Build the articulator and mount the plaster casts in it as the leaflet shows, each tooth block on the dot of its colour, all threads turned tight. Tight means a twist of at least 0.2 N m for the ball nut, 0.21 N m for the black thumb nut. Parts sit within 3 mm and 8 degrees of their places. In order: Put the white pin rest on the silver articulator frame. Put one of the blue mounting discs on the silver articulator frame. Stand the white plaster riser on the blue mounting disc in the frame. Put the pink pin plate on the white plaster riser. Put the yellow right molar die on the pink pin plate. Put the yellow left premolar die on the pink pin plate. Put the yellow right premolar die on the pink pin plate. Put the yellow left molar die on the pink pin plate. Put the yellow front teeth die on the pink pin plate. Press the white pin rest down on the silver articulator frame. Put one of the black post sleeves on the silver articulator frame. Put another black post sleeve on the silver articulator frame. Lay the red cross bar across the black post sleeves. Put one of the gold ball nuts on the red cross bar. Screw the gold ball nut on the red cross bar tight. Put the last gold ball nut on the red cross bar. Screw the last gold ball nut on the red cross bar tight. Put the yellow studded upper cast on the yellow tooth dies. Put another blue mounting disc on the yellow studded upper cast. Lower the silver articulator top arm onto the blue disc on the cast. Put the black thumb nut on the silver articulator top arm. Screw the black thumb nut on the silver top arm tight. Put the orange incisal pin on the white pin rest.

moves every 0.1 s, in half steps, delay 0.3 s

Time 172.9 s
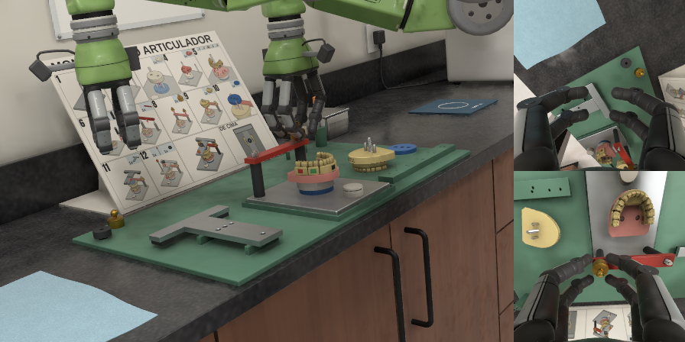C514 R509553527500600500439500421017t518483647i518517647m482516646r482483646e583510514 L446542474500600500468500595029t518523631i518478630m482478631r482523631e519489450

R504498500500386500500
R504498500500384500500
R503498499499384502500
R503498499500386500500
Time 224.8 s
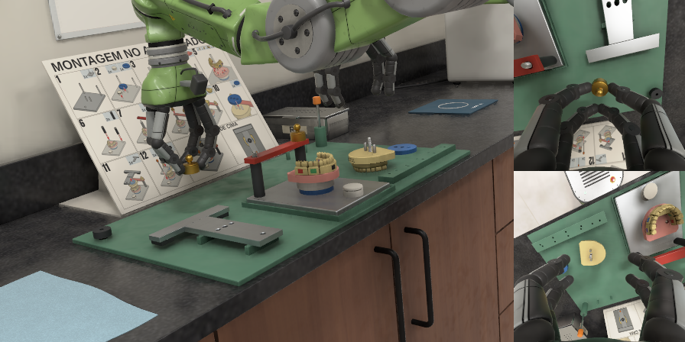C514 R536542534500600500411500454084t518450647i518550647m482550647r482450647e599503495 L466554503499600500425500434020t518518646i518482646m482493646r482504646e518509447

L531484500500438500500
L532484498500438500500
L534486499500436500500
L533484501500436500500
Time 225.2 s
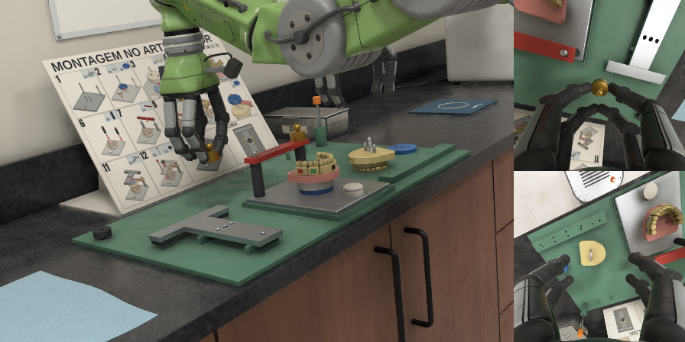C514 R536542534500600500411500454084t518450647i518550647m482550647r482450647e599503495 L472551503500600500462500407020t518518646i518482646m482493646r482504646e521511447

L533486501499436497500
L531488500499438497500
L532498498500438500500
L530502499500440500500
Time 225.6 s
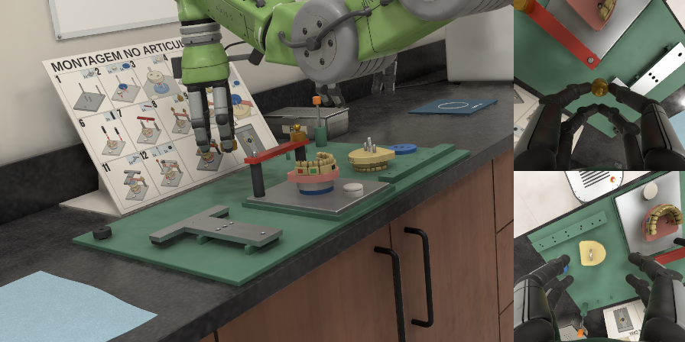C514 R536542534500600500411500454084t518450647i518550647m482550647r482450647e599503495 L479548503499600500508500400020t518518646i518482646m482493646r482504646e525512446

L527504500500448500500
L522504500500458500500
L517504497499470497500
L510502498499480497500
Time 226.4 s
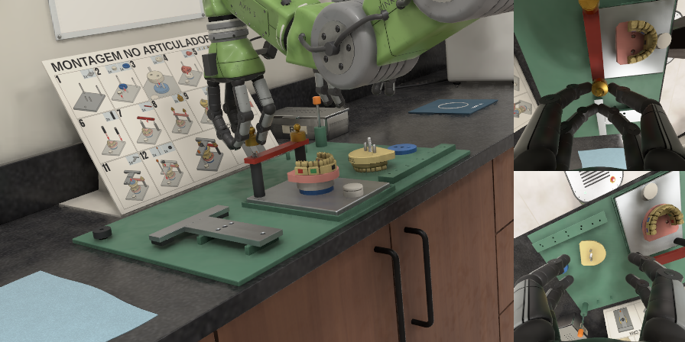C514 R536542534500600500411500454084t518450647i518550647m482550647r482450647e599503495 L488549504501600500567499426020t518518646i518482646m482493646r482504646e529514445

hold
hold
hold
hold
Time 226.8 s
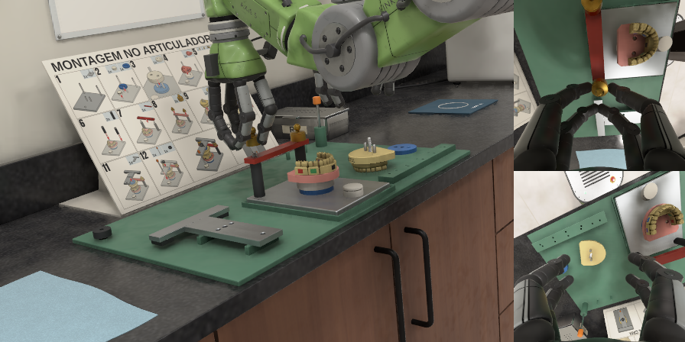C514 R536542534500600500411500454084t518450647i518550647m482550647r482450647e599503495 L488549504500600500567500426020t518518646i518482646m482493646r482504646e529515444

L499498497
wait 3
L501506498499500502500
L499514497
L501516498499500502500e501506503
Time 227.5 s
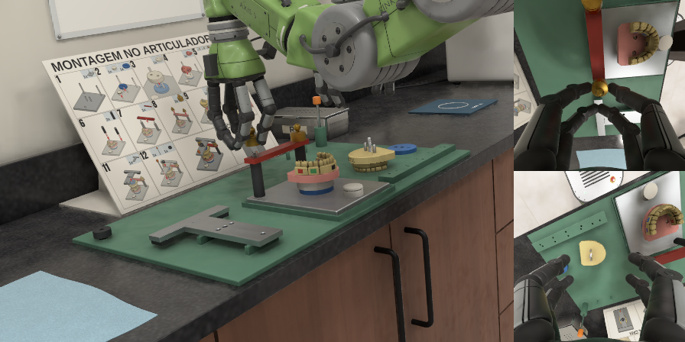C514 R536542534500600500411500454084t518450647i518550647m482550647r482450647e599503495 L488549504500600500567500426020t518518646i518482646m482493646r482504646e529515444

L501516498e502502501
hold
hold
hold
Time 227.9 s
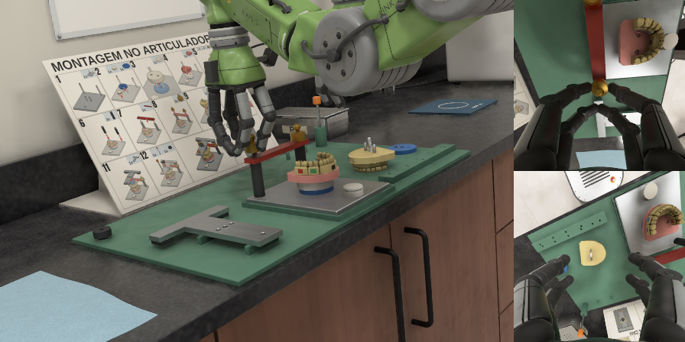C514 R536542534500600500411500454084t518450647i518550647m482550647r482450647e599503495 L487553504499600500567500426020t518519646i518483646m482493646r482504646e529516444

L501500498
L501500498500502500500t500489496i500515494m500516492r500484492
L500500500500514500500t500481492i500526488m500526485r500474484
L497500501500530500500t500476489i500532483m500532479r500468478
L497500501500538500500i500532483m500532479r500468478
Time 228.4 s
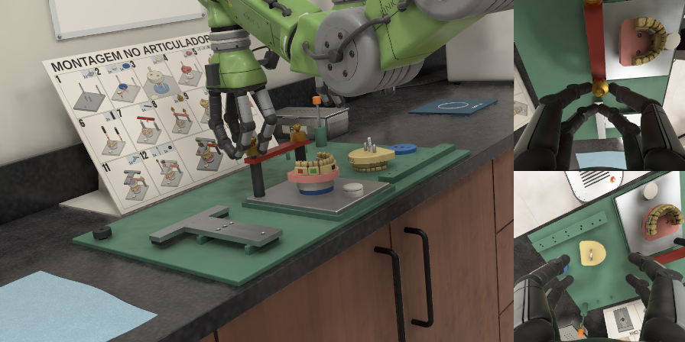C514 R537542534500600500411500454084t518450647i518550647m482550647r482450647e599503495 L487553504499600500567500425020t519519646i518483646m482493646r482504646e530516444

L498500504500538500500t500476489i500533483m500533479r500467478
L498500504500538500500
L498498504500536500500
L499500502500522500500
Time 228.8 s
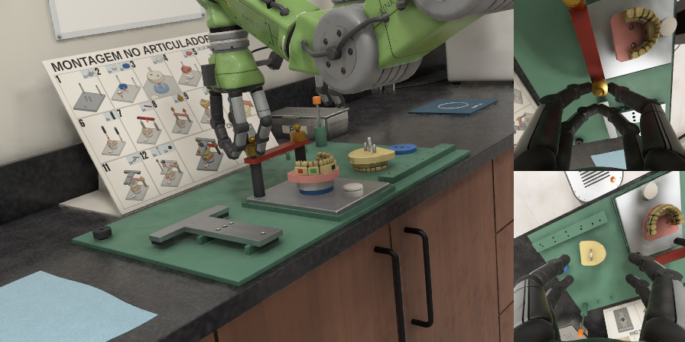C514 R537542534500600500411500454084t518450647i518550647m482550647r482450647e599503495 L487553504500600500547500412018t519517646i518483646m482494646r482503646e529515445

Lt499482492i500526488m500526485r500474484
Lt500494498i500509497m500509496r500491496
Lt500501500i500499500m500499500r500501500
Lt500501500i500499500m500499500r500501500
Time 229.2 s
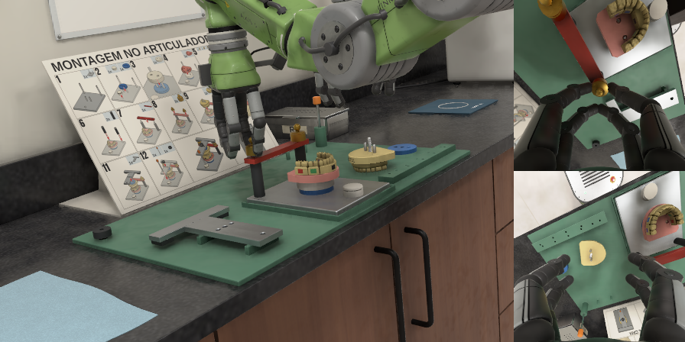C514 R537542534500600500411500454084t518450647i518550647m482550647r482450647e599503495 L487553505500600500531500405018t519517646i518483646m482494646r482503646e529514445

Lt500501500i500498500m500499500r500501500
Lt500502500i500498500m500499500r500502500
Lt500505500i500495500m500494500r500507500
Lt500509500i500492500m500486500r500515500
Lt500506500i500494500m500486500r500516500
Lt499502500i500498500
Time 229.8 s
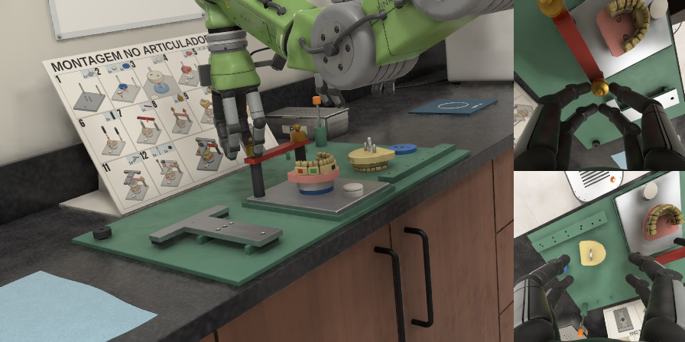C514 R536542534500600500411500454084t518450647i518550647m482550647r482450647e599503495 L486553505500600500531500405024t519520646i518481646m482491647r482506647e529514445

Lt499497500i500501500
L504496497500496500500t500496500r500503500
L505496498500488500500t500497500
L509496500500480500500
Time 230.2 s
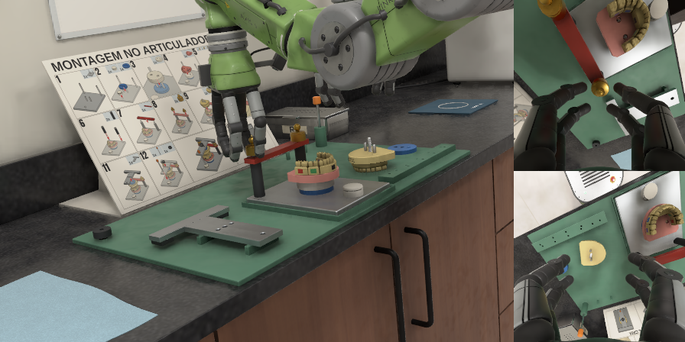C514 R536542534500600500411500454084t518450647i518550647m482550647r482450647e599503495 L486553505500600500531500405037t519528646i518474646m482478647r482521647e529514445

L513498502500472500500
L514498503500466500500
L513498502500464500500
L511498501500468500500
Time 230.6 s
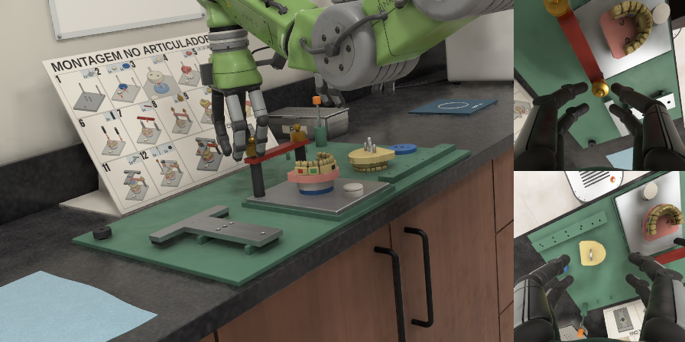C514 R536542534500600500411500454084t518450647i518550647m482550647r482450647e599503495 L487553505500600500541500409032t518524646i518476646m482476647r482524647e529515445

L509498500500476500500
L508498502500484500500
L506498501500484500500t500498500i500502500m500503500r500497500
L503498499502462501500t500495500i500504500m500505500r500495500
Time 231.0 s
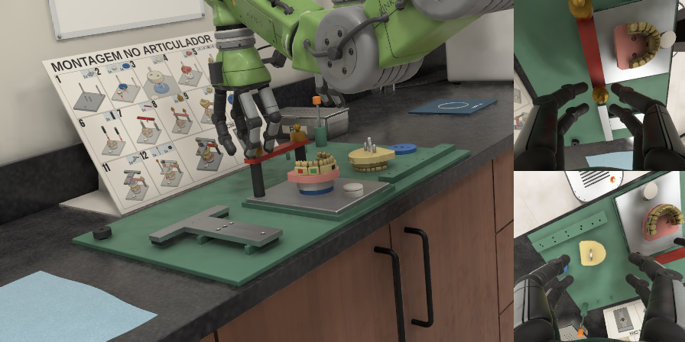C514 R536542534500600500411500454084t518450647i518550647m482550647r482450647e599503495 L490553506500600499560500420032t518524646i518476646m482476647r482524647e530516445

L501498498502436501500m500505500r500495500
L501498498500424500500t500495500i500504500m500505500r500495500
L502498496500420500500i500504500
L501498498500420500500
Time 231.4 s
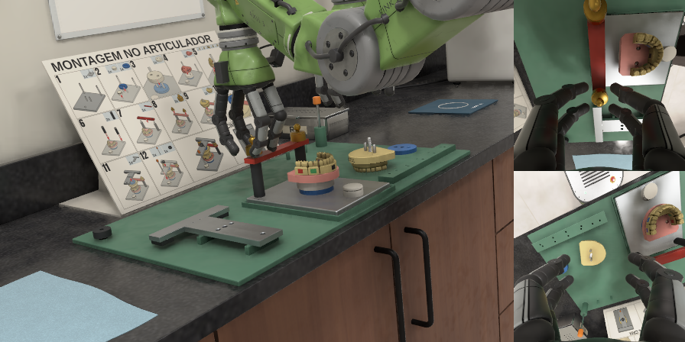C514 R536542534500600500411500454084t518450647i518550647m482550647r482450647e599503495 L490553506500600500578500437027t518521646i518478646m482479647r482521647e530517446

L503500499500426500500t500498500m500504499r500496499
L503500499500454500500t500494498i500508498m500510497r500490497
Lt500499500i500501500m500502500r500498500
L502498496500498500500t500501501i500500501m500497501r500502501
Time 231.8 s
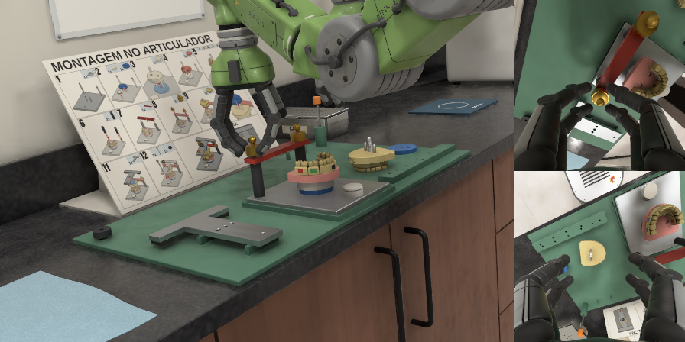C514 R536542534500600500411500454084t518450647i518550647m482550647r482450647e599503495 L490553506500600500600500490019t518517646i518482646m482483647r482517647e530518446

Lt500500501i500499501m500499501r500501501
Lt500496501i500503501m500503501r500496501
Lt500495500i500505500r500496500
Lt500495500m500504500r500495500
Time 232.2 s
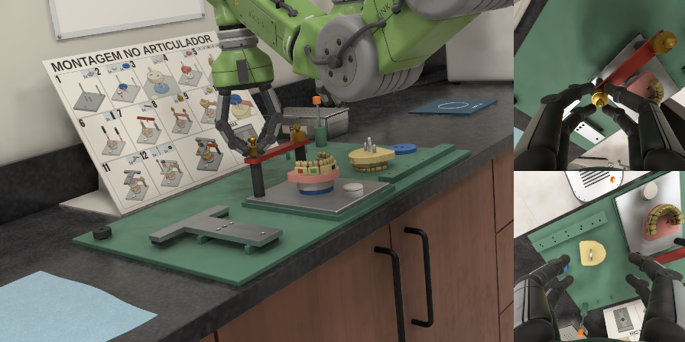C514 R536542534500600500411500454084t518450647i518550647m482550647r482450647e599503495 L491553506500600500600500504015t518515647i518484646m482486646r482514646e530518446

Lt500494500i500505500m500505500r500495500
Lt500495500i500505500m500505500r500495500
Lt500500499i500505500m500505500r500495500
Lt500501499i500505500m500504500
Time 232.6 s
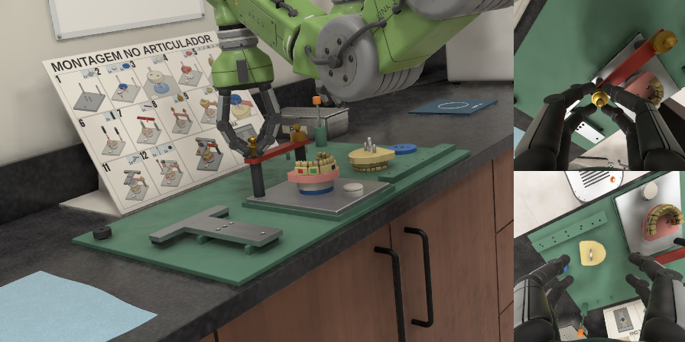C514 R536542534500600500411500454084t518450647i518550647m482550647r482450647e599503495 L491553506500600500600500504007t518510647i518488647m482489647r482510647e530518446

Lt500494498i500505498m500506497r500494497
Lt500487495i500513493m500515492r500485492
Lt500485493i500516490m500519489r500481489
Lt500483491i500521488m500523487r500477487
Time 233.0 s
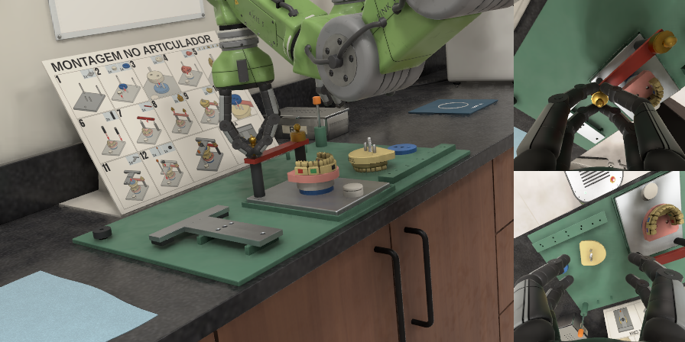C514 R537542534500600500411500454084t518450647i518550647m482550647r482450647e599503495 L491553506500600500600500504000t518509647i518493647m482493647r482507647e530518446

L501500498t500483491i500522487m500524486r500476486
L501500498500508500500
L501500498500546500500
L502500496500588500500
L501500498500610500500t499483490i500523486m500523486r500477486
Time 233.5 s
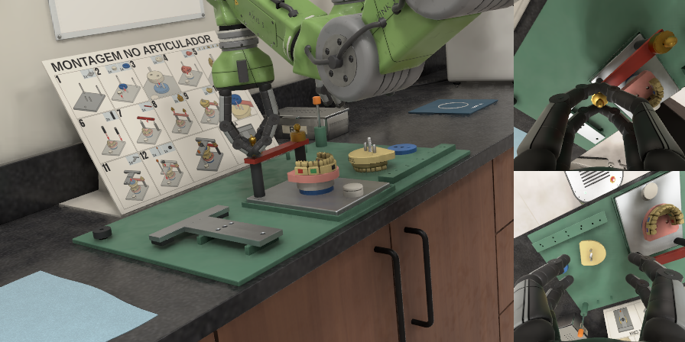C514 R537542534500600500411500454084t518450647i518550647m482550647r482450647e599503495 L491553507500600500600500504000t519505646i518495645m482495646r482505646e530518446

L501500498500614500500t499482490i500524485m500526483r500473483
L502498496501614498500t499480488i500527483m500529480r500470480
L500498496501614498500t499479487i500528482m500531479r500468479
L499500497500614500500
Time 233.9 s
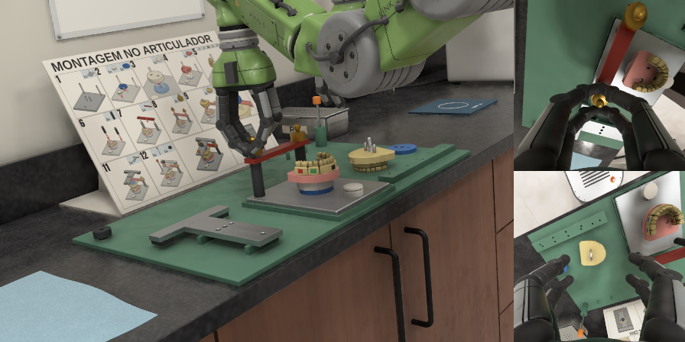C514 R537542534500600500411500454084t518450647i518550647m482550647r482450647e599503495 L491553507500600499588500453000t519503645i518497644m482496645r482504646e530516446

L499498497500614500500i500528481
L500498496500616500500
L499498497500616500500
L499498497500614500500
